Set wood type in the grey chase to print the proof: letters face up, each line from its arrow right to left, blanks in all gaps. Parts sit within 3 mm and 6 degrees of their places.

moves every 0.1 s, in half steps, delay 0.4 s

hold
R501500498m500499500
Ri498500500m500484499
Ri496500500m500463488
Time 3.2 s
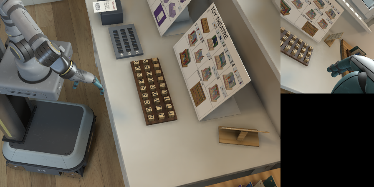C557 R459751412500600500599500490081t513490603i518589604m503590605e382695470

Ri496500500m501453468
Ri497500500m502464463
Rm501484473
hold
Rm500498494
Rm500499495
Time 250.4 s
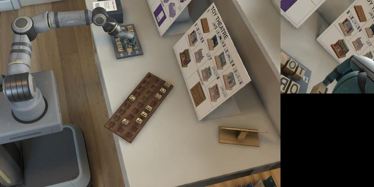C557 R491798505513598488599487500009t513524604i514554605m506537553e383758486

R465512551494480498500e486510498
Re490506498
R493506510500494500500
R499502502
hold
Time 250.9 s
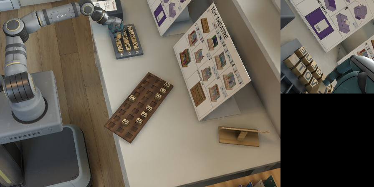C557 R477799526520597485596484524009t514524604i514554605m506538553e375761485

hold
R501510498501500492500
R499522497503502484500
R499526497
R499524497502500490500
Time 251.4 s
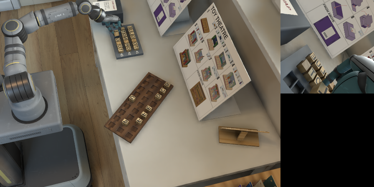C557 R474800529521597486594484529009t514524604i514554605m506538553e374762485

R498518499
R496514500503500499500
R498512499509500510500
R504512495515500522500
R512514492523500532500
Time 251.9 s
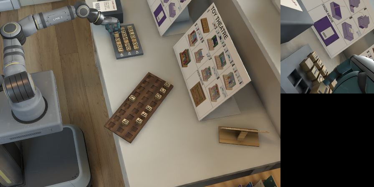C557 R474804529528595487593477529009t514524604i514554605m506538553e371766484

R513514490526500537500
R510510491521500528500
hold
hold
hold
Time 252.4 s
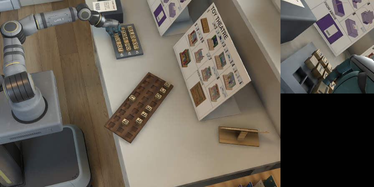C557 R474807529520598493595483528009t513525604i514555605m506538553e372762484

R503500499
hold
Rt501506499i500492498
Rt500502500i500497500
Rt500499500i500501500
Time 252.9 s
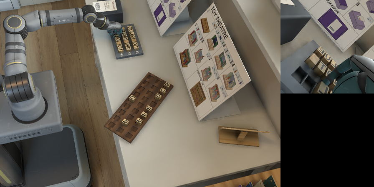C557 R475808529508600501596492526009t513525604i514554605m506538553e377755484

R501500498i501502500
Rt500499500
hold
hold
hold
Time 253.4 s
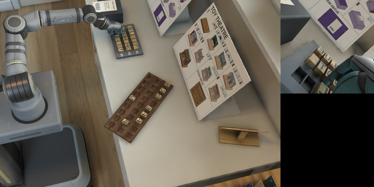C557 R475808529508600502596492526011t513523604i513555605m506538552e377755484

hold
hold
R501502498t501499500
hold
Rt501499499
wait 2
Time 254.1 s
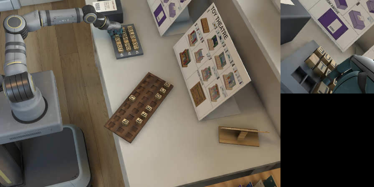C557 R475808529508600501596492526012t513523604i514557605m506538552e377755484

hold
Rt500497501i500502500
Rt500496501
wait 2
R501490498
R501478498t500496501e500498500
R502464496m500500501e498496499
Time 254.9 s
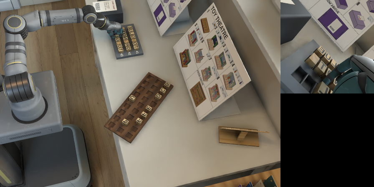C557 R475808528508600501596492526014t513522603i514558605m506538552e377755484

R505458489500502500500t500500501m500499504e499488497
R510460465501510503500i499501500m500498506e498482495
R516468437501518503500m500499506e493486495
R523480405501526503500t499500500i499501500m499500505
R528488384501532503500m499500504
R531494370501534503500i500501500m500500502
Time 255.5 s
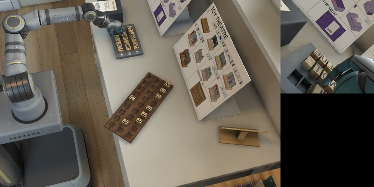C557 R475805528508600501596492526018t513518604i514558605m506538553e376754484

R533498362500536504500m500500502e507490499
R532500359500536504500
R533500357500538504500
R534500358498538504500
R534500358498538504500e535494504
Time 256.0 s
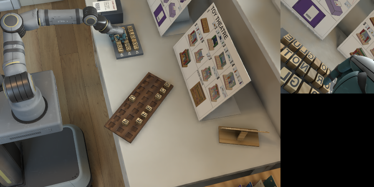C557 R479800511506600501599494510017t513518605i513560605m505536561e376751483

R534500360498536504500e539496506
R532500359501536503500e548496505
R533498357501536503500
R533500357501538503500
R534504358500538504500
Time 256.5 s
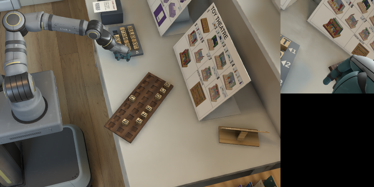C557 R486800484504600500599496485018t513518605i513560605m505536562e380748483

R532510364498536504500e578500496
R526516387499530502500e567506496
R519518419499524502500
R511514453500516500500
R506508476
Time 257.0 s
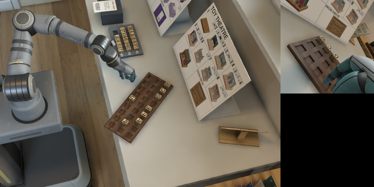C557 R492800456502600500592499461018t513518605i513560605m505536562e391747483

R502504490500504500500
hold
hold
hold
R508508497500502500500i500499500
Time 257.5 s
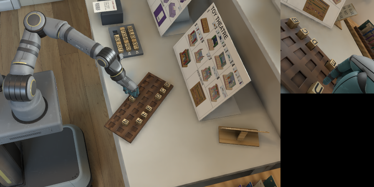C557 R496803441500600500585500448018t513518605i513560605m505536562e401748483

R516514494500504500500
R516520494
R511518494
R506516496
R503512499
hold
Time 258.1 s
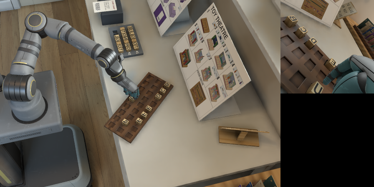C557 R497804440500600500584500446017t513518605i513560605m505536562e402748483

hold
R501502498
hold
hold
hold
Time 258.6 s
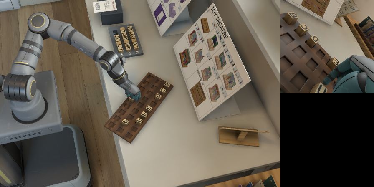C557 R498807440500600500584500445017t513518605i513560605m505536562e404749483

Rt500506500i500496500
hold
Rt500506500i500496500
Rt500505500i500496500
Rt500500499i500496500
Rt500504499i500497499
Rt501508498i501494498m500500498
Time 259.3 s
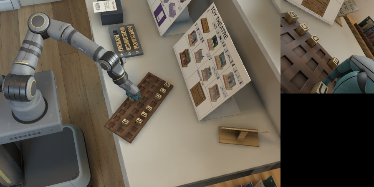C557 R498807440500600500584500445012t513522605i513557605m505536562e404749483

Rt501513497i501491497m500500497
R500494500
R501484498i501490498m500500497
R500470500m500500497
R501454503i502490497
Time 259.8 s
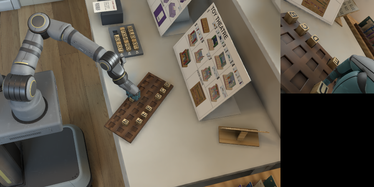C557 R498807440500600500584500445009t513524605i513555605m505536561e404749483

R496452520500496500500m500500497
R490460544496488498500e465500507
R481474575494480498500e445510511
R474484602493472497500m500500498e429518513
R469494619491468496500
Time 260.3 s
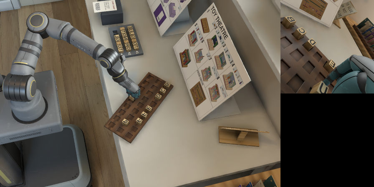C557 R498804440500600500584500445008t513525605i513555605m505537557e403748483

R465496628492468494500
R463500632492466494500m500501499
R465500633492466494500e432526501
R465500633491466496500e437526499
R465500633491466496500e451526499
